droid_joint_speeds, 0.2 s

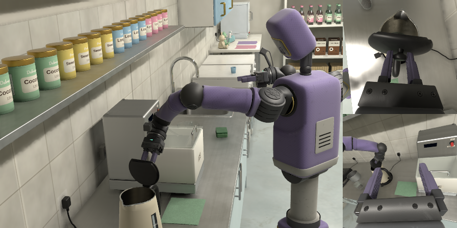R joints 40 26 -22 143 -124 63 24, 308 23 1417, 48 87 -7, 86 -49 -16, 68. L joints -61 122 24 80 80 -87 -42, 277 484 1202, -38 62 -68, 86 51 -1, 24. Torso joints 621. Camera -933 1123 1807, 81 -50 -30, -54 -84 -5

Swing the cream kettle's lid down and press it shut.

[0.00, 0.00, 0.00, 0.01, 0.00, 0.01, 0.01, 0.00, 0.10, -0.15, -0.07, -0.08, -0.03, 0.03, -0.31, 0.70, 0.000]
